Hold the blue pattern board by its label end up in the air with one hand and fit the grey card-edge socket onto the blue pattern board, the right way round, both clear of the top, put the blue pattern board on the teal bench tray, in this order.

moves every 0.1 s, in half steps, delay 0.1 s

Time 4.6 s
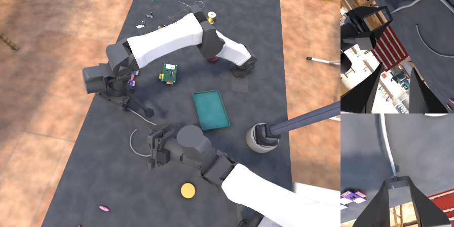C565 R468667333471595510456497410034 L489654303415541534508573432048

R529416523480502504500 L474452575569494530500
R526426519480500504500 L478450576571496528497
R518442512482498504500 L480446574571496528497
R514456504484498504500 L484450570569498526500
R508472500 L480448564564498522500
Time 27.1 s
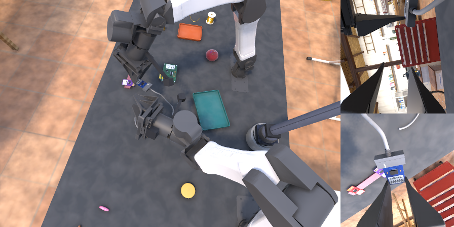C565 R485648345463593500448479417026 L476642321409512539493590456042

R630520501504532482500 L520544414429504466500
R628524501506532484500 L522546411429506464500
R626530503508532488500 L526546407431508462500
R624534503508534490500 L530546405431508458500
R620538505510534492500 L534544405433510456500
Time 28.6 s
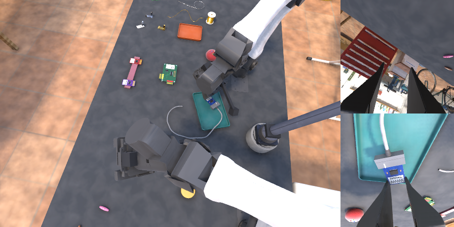C565 R545666344483596523419499441026 L480645281434574511513526404042

hold
hold
R492514502500504504500
R486526500498504506500
R486536502
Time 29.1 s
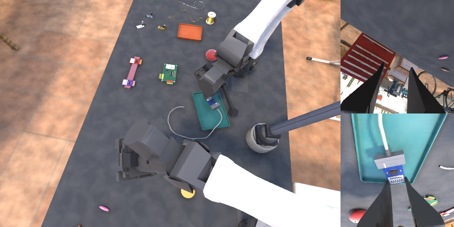C565 R545667344482596524417499444026 L481645280436576510513524404042

R486534500
R488530500
R490524500498502506500
R494524502500500504500
R496522502502500502500
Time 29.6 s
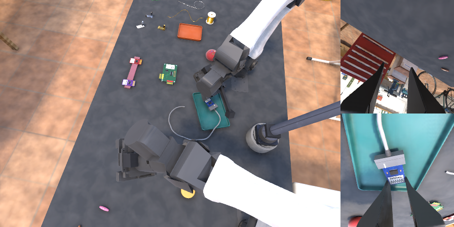C565 R545673345482595524416498445026 L481645280436576510513524404042

R498516502
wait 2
R496502502
R498498504
R500496504500500500500
R502494504500500500510
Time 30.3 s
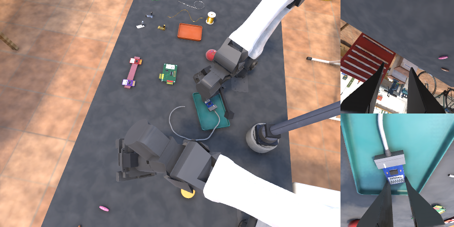C565 R545674346482595524416498445026 L481645280436576510513524404042

R502492504
R504488504502500500513
R504478502
R504464502
R506450508500500500500
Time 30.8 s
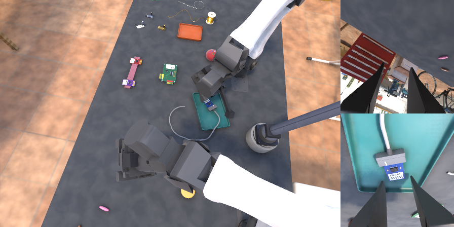C565 R545672345481595523417497445043 L481645280436576510513524404042

R514438516498500502500
R531428535498500504500
R549424551496500504500
R559426561496500504500
R561434563498502504500
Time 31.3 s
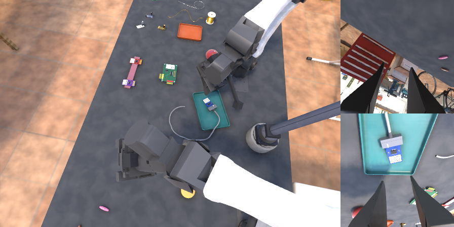C565 R548659348475595517417488445043 L481645280436576511513524404042

R553448555500502500500
R543462547502502500500
R527476535502502498500
R517488522
hold
